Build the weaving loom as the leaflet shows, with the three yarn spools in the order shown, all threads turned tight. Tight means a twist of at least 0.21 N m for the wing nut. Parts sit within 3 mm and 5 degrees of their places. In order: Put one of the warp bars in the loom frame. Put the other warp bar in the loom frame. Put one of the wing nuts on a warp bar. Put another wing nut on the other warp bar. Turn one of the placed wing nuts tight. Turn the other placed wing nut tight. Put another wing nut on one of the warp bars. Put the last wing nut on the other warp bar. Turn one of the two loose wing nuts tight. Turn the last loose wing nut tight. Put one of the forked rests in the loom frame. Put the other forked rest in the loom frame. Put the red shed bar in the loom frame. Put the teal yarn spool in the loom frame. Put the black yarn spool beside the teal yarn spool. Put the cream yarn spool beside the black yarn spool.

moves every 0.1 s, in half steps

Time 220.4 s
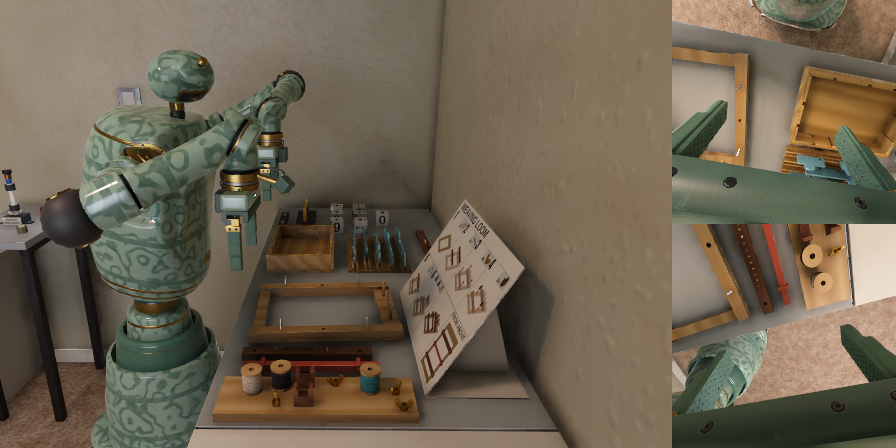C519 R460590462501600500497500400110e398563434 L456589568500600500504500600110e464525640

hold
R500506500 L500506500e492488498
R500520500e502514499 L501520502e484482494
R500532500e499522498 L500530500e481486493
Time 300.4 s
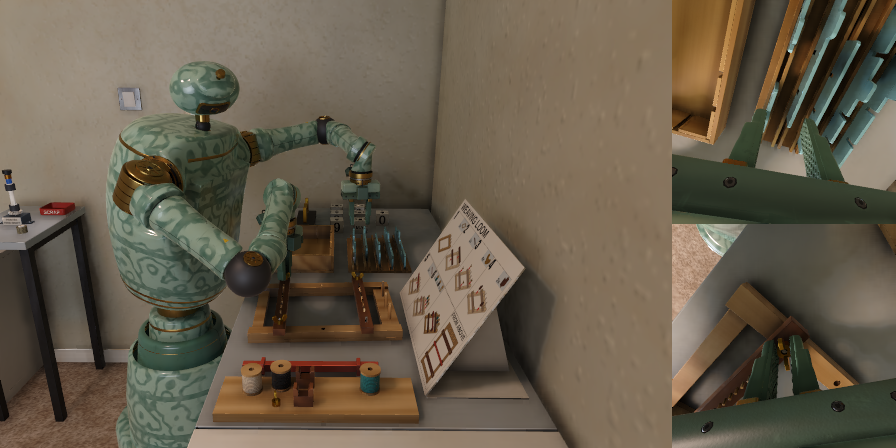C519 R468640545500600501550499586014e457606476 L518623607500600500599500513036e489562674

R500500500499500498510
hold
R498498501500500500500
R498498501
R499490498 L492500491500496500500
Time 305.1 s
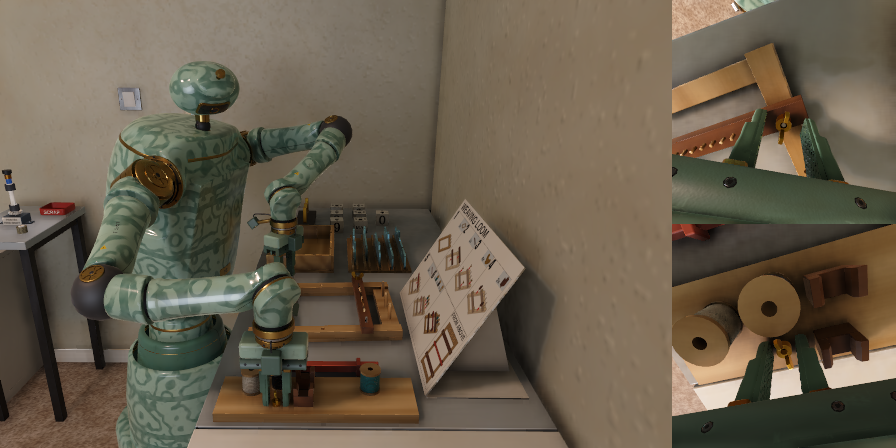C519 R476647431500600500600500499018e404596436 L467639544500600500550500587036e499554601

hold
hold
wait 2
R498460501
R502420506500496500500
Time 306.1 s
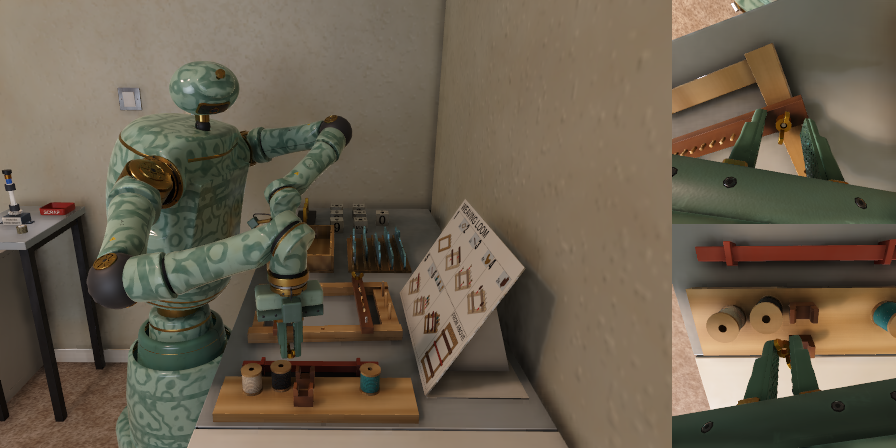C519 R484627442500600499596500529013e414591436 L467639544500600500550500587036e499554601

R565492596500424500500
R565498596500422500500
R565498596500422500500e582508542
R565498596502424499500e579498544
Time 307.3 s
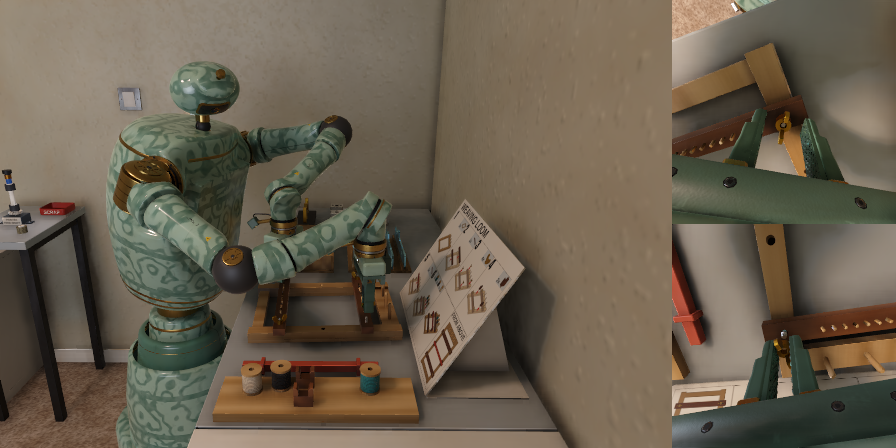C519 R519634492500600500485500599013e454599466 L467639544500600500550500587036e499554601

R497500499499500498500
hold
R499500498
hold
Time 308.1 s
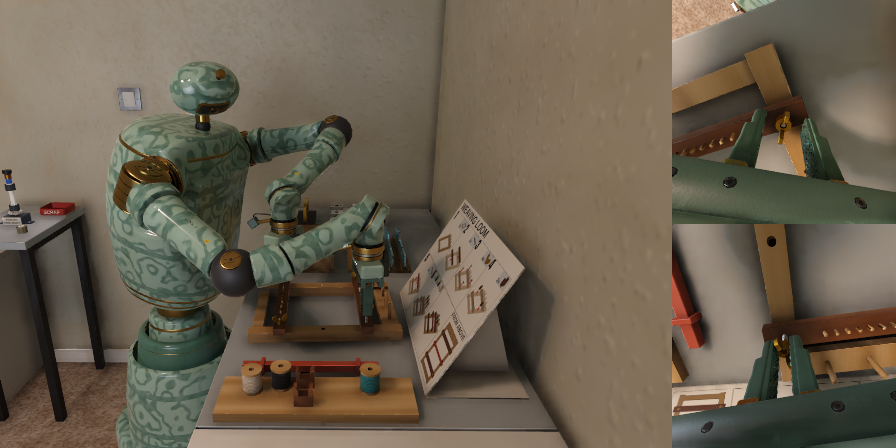C519 R518636492501600500485500599013e453600466 L467639544500600500550500587036e499554601

R498510501
R498510501
R498510501
R500510500
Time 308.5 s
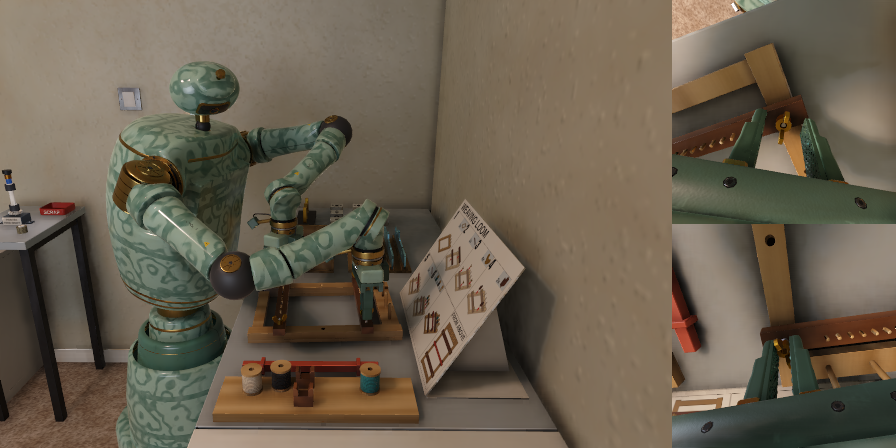C519 R518638492500600500485500599013e453602466 L467639544500600500550500587036e499554601

R500510500
R498508501
hold
hold
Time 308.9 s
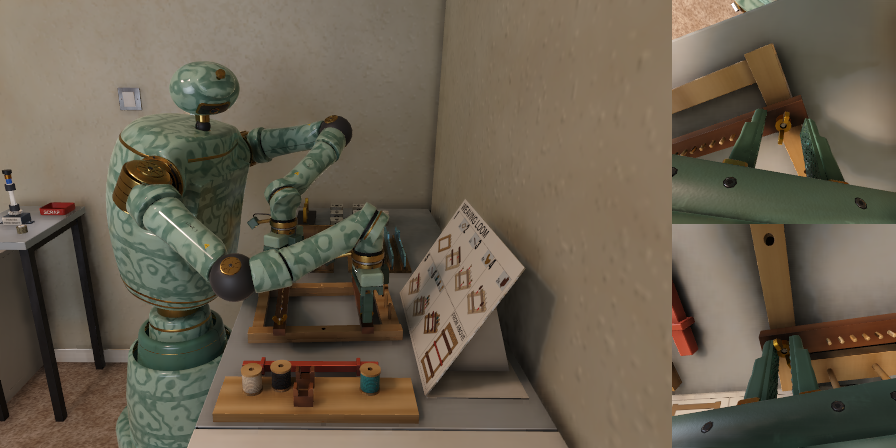C519 R518640492500600500485500599013e453603466 L467639544500600500550500587036e499554601

R500500500500546500500 L498500501500546500464
R498502501500592500500 L498500501500594500500
R498502501500610500500e499486491 L500500500500614500500
R499502498500610500500 L500500500500616500500
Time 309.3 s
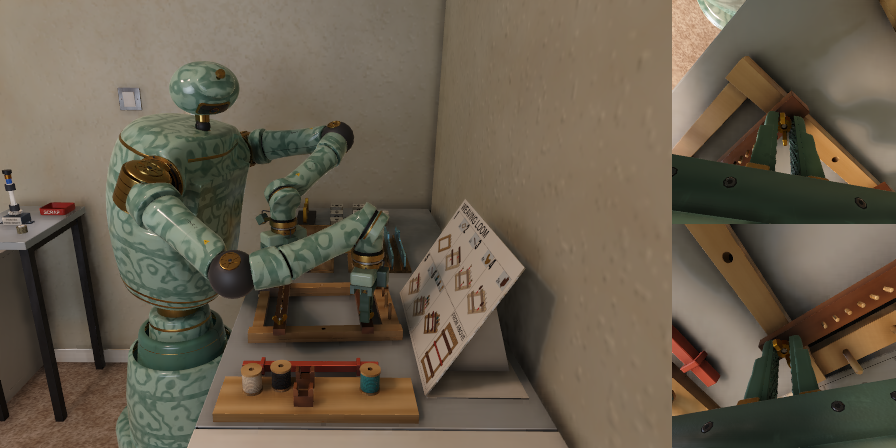C519 R518640492501600500537500593013e453601465 L467639544500600500588500548013e501559603

R499502498500612500500 L499500498500616500500
R499502498500612500500 L499500498500614500500
R499502498500612500500 L499500498500614500500
R498502497500612500500 L497500499500616500500e505544508
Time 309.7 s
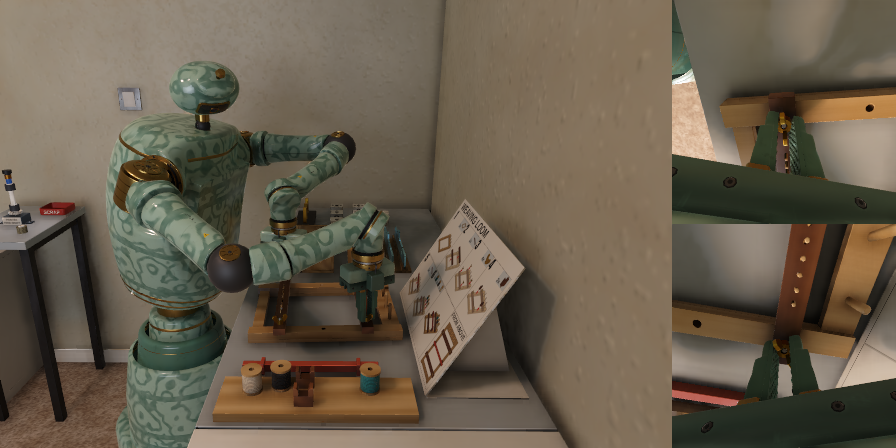C519 R518640492501600500589499545013e453596463 L467639544500600500597500476013e502566605

R496502498500612500500 L497500499500614500500
R496502498500612500500 L498500501500616500500
R496502498500612500500e498488494 L498502501500616500500
R496502498500614500500 L497502499500616500500
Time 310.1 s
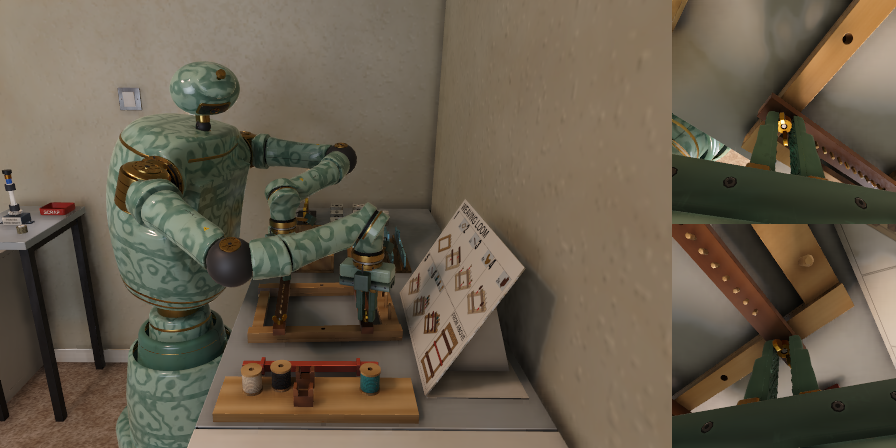C519 R518640492501600500590499456013e453593461 L467639544500600500537499407013e503575607

R496502498500612500500 L497502499500614500500e496542505
R496504498500612500500 L497502499500616500500
R496504498500610500500 L497502499501614502500
R494504499500612500500 L497502499501614502500e494544502
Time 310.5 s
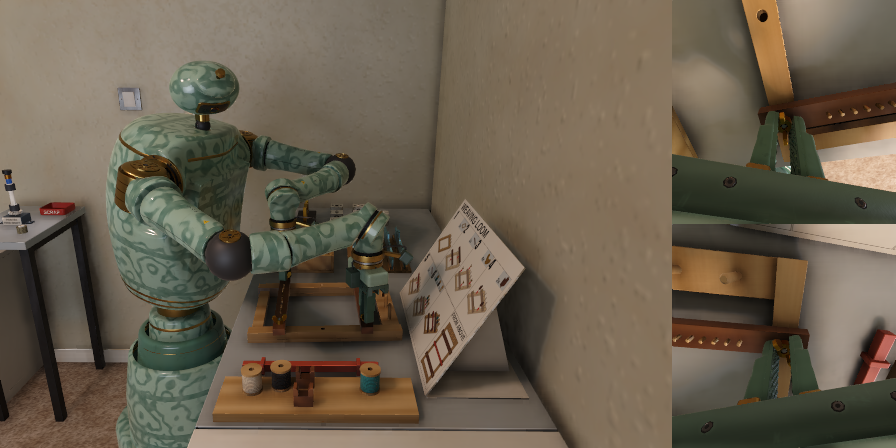C519 R519640492501600499528499404013e453589460 L467639544500600500454500411013e502583608

R494504499500610500500 L497502499500614500500
R494504499501612502500 L497502499500616500500
R494504499501612502500 L497502499501616502500e489542502
R494504499501596502528 L497502499501600502528
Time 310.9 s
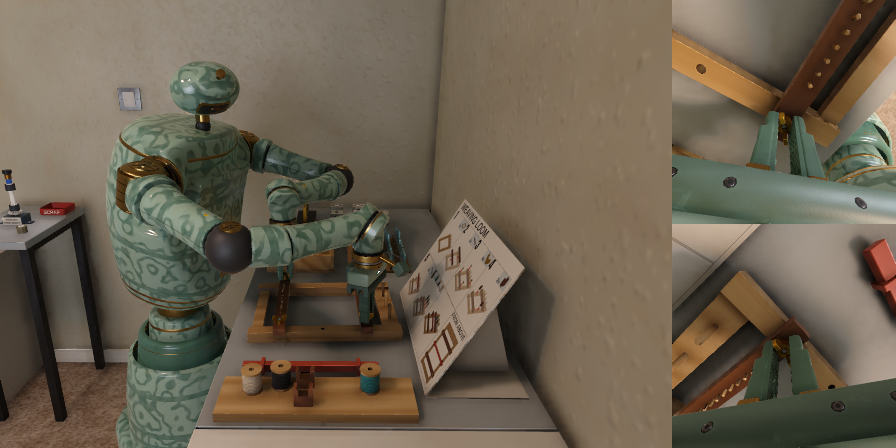C519 R519640492501600499449500414013e453584459 L467639544500600500403500475013e501591608

R494504499501516502500 L497502499500520500500
R496504501500432500500 L497500499500432500500
R498498501500388500500 L500498500499386498500e509464499
R499498503498378501500 L500498500499378498500
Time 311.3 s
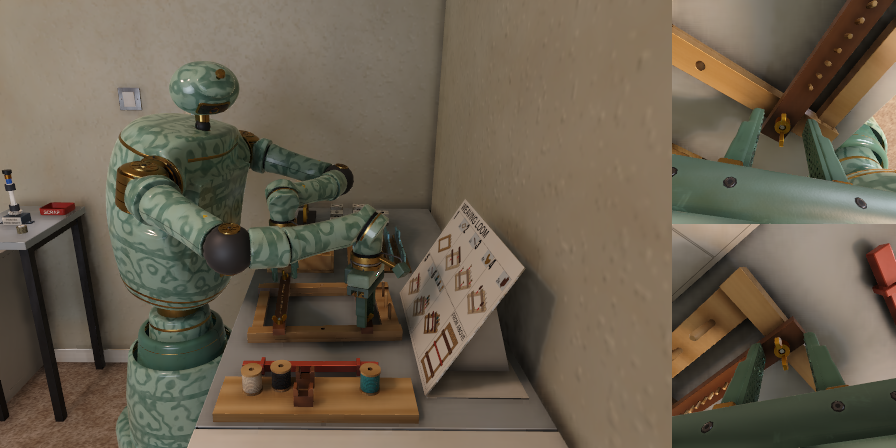C519 R518641492501600500474500403041e453586459 L467640544500600500413500451041e501589608

R499498503498376501500 L498498501500378500500
R500498500500376500500 L498498501500376500500
R500498500500378500500e497528507 L500500500500378500500e505464497
R498500501500378500500 L500498500499378498500
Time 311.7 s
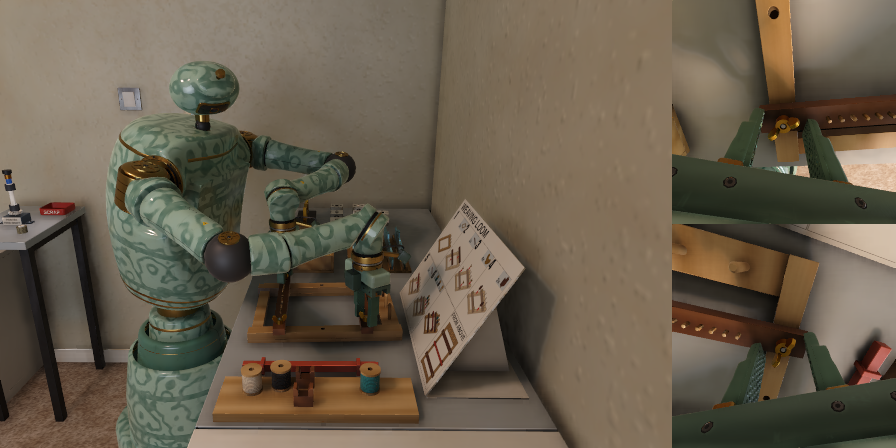C519 R518640492501600500560500420041e453591460 L467640544500600500485500401041e503580607

R499500503500378500500 L500498500499378498500
R500498500500378500500 L498498501500378500500
R500498500500380500500 L498500501498380501500e499468496
R500498500499378498500 L500498500498380501500
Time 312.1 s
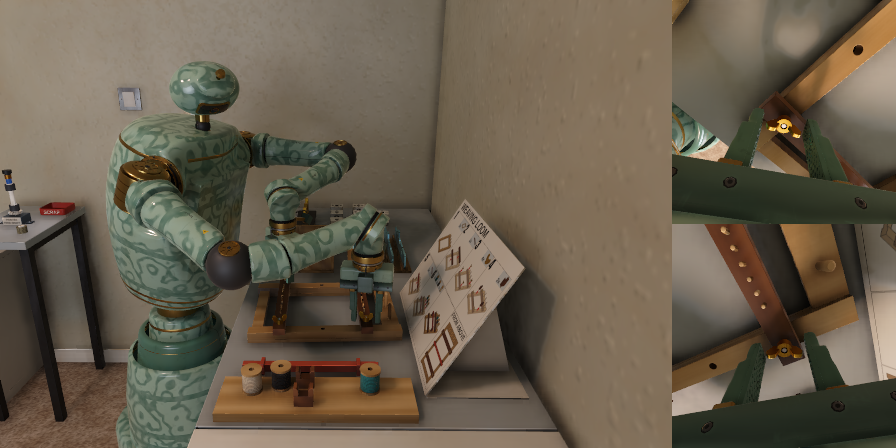C519 R518640492500600501600500497041e453595462 L467640544501600500568499427041e503571606

R498500501499378498500 L500498500500380500500
R498498501497388499500 L498498501500386500500
R498498501498430501500 L498498501500428500500
R500498500500474500500 L498500501500474500500
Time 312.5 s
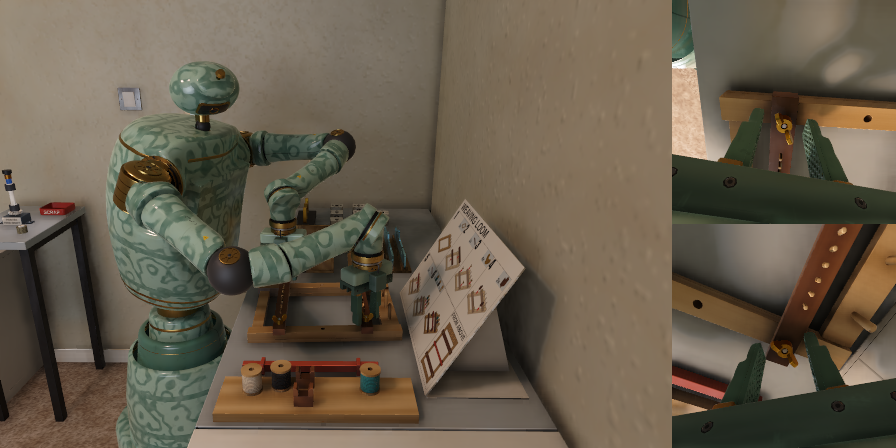C519 R518640492500600500575500566041e453598463 L467640544500600500600500493041e502564604

R500500500 L500500500
R498500501500500500500
R498500501500508500460 L498498501500508500460
R498498501500550500500 L498500501500550500500e503524505
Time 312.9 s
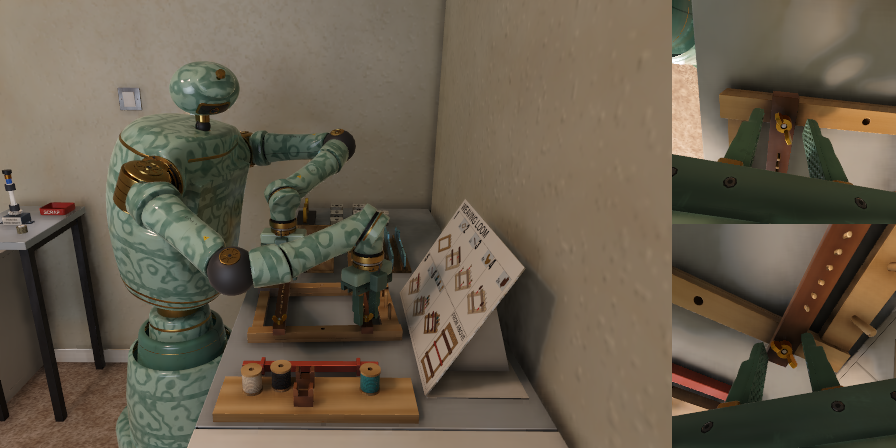C519 R518641492500600500575500566020e453598463 L467640544500600500600500493036e502564604

R500498500500596500500 L498500501500596500500
R498498501500618500500e500484493 L500500500500618500500
R498498501500622500500 L500500500500622500500
R497498499500620500500 L499500498500620500500
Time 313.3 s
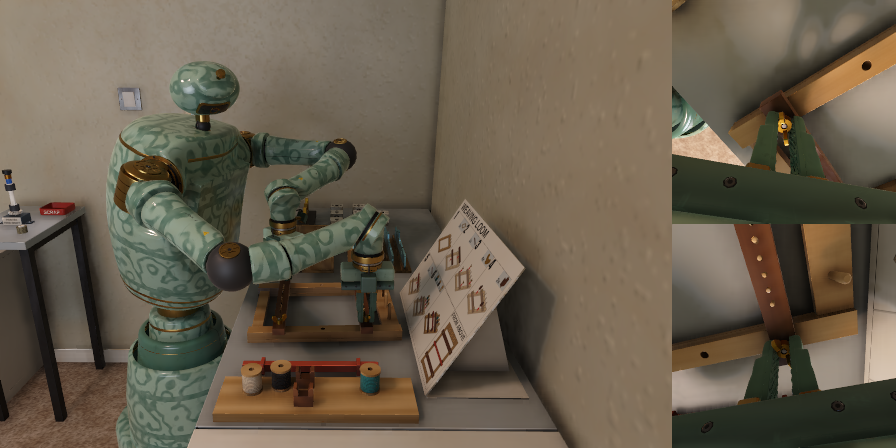C519 R518641492501600500600499494013e453595462 L467640544500600500565500424013e503572606

R497500499500622500500 L499500498500622500500e499546506
R498500501500622500500 L499500498500622500500
R498500501500622500500 L499500498500622500500
R497500499500622500500 L499500498500622500500e495544503
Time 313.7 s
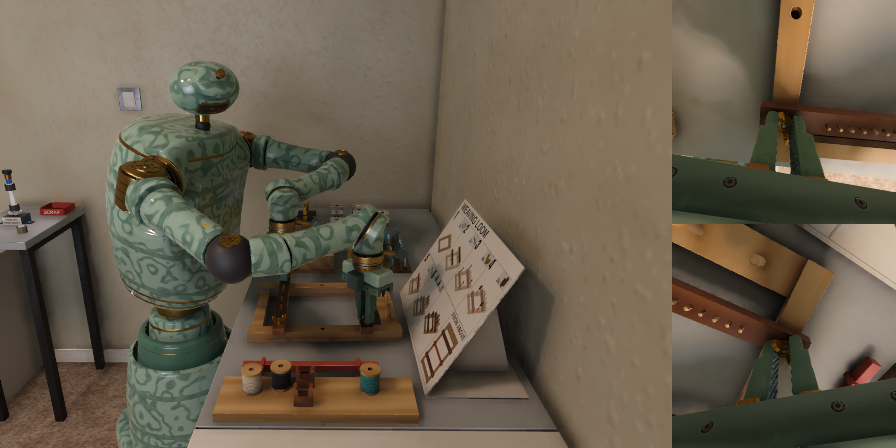C519 R518640492501600500558500418013e453590460 L467640544500600500482500402013e503580608

R497500499500622500500 L499502498500622500500
R497500499500624500500 L499502498502624499500
R497500499500622500500 L499502498502622499500e491542501
R497500499500622500500 L499502498501622502500
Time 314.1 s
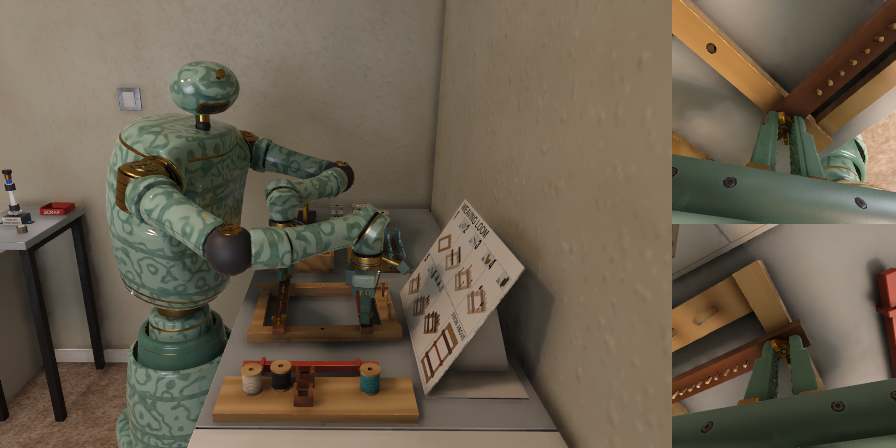C519 R518640492500600500472500404013e453586459 L467640544501600500412501453013e501589608

R497500499500604500528 L499502498501604502528
R497500499500522500500 L499502498500522500500
R500498500500432500500e497520502 L499500498500432500500e503484498
R500498500500388500500 L498498501500388500500
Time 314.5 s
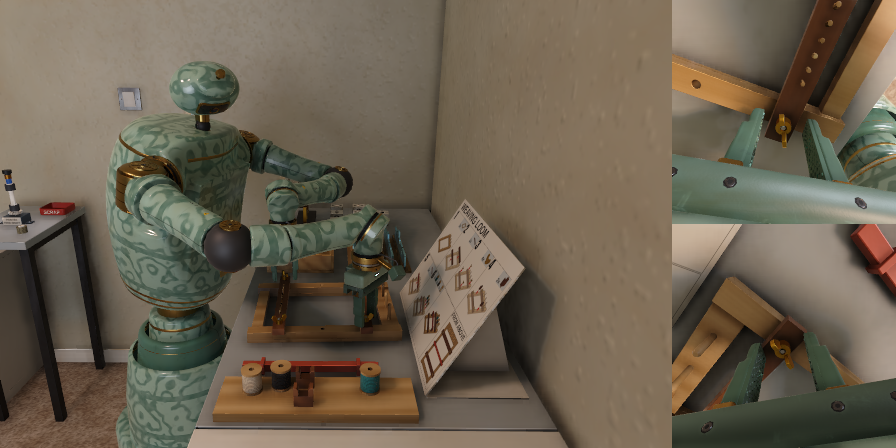C519 R518641492500600500454500411041e453585459 L467640544501600500404501471041e501591608

R498498501500378500500 L498498501499378498500
R498498501500378500500 L500498500499378498500
R499498503500378500500 L500498500498378501500e506464498
R501500502500378500500 L498498501498378501500
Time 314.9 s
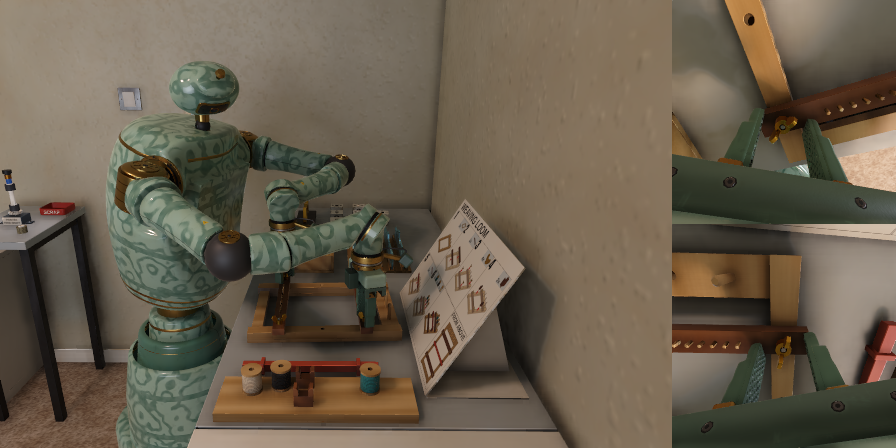C519 R518640492500600500541500409041e453590460 L467640544501600500463500407041e502582608

R500500500500378500500 L498498501500378500500
R499498498500378500500 L500498500500380500500
R500498500499378498500 L500498500500378500500e500464493
R499498503499378498500 L498498501500378500500
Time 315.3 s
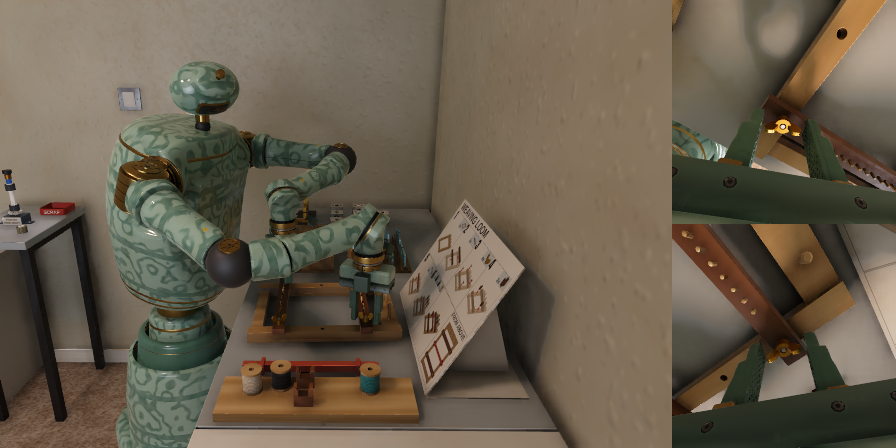C519 R518641492500600500597500475041e453594461 L467640544500600500550500413041e503573606

R498498501500380500500 L498498501500380500500
R498498501500380500500 L500498500499380498500
R500498500499394498460 L500500500499394498460
R500500500500478500500 L498500501500478500500e500500500
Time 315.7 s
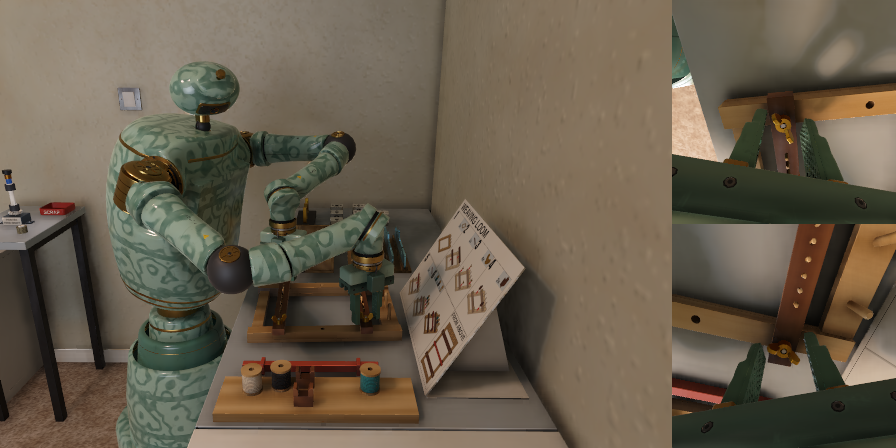C519 R518640492500600500582500557039e453598463 L467640544501600500598499481021e502565604

R500500500500568500500 L498498501501568502500
R498500501500614500500e500486493 L500498500501614502500
R498500501500624500500 L500498500500622500500
R498500501500622500500 L500500500500622500500
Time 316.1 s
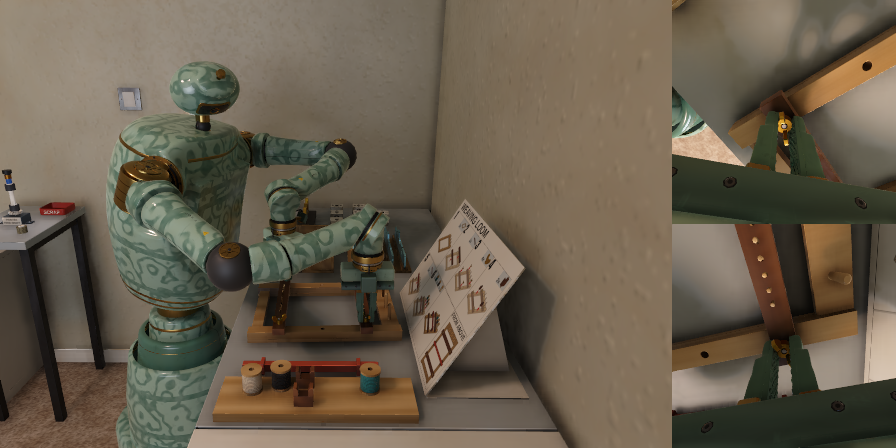C519 R518640492500600500600500494013e453595462 L467640544500600500566500425013e503572606

R498500501500622500500 L499500498500622500500e499544506
R497500499500622500500 L499500498500622500500
R497500499500622500500 L499500498500622500500
R497500499500622500500 L499500498500622500500e495542503
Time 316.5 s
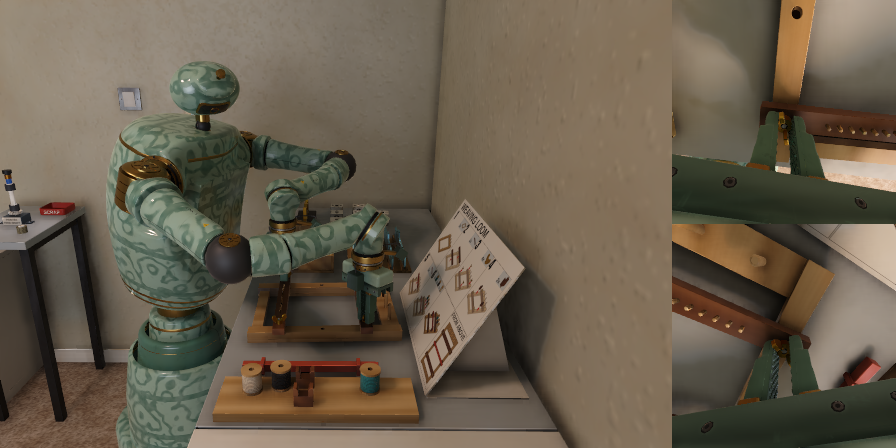C519 R518640492501600500558500419013e453590460 L467640544500600500482500402013e503580608

R497500499500624500500 L499500498500622500500
R498500501500624500500 L499500498500624500500e492544503
R497500499500622500500 L499500498502622499500
R497500499500620500500 L499500498503620501500e488544500
